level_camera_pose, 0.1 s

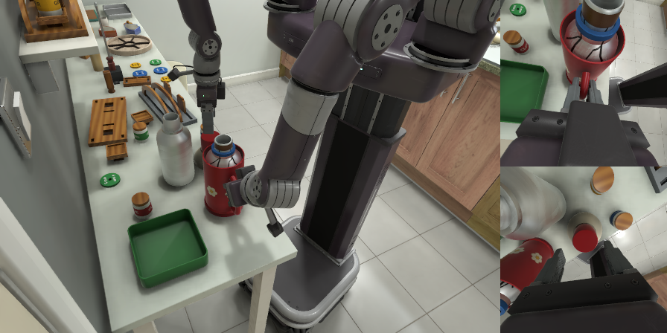R -93 507 753, 0 100 0, -3 0 100, 74. L -9 529 510, -31 69 65, 90 0 43, 18. Base. Camera 1454, 3 67 74, 100 -4 0
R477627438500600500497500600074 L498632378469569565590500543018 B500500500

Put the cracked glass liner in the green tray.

R478615432501600500497500600074 L498632378469569565590500543000
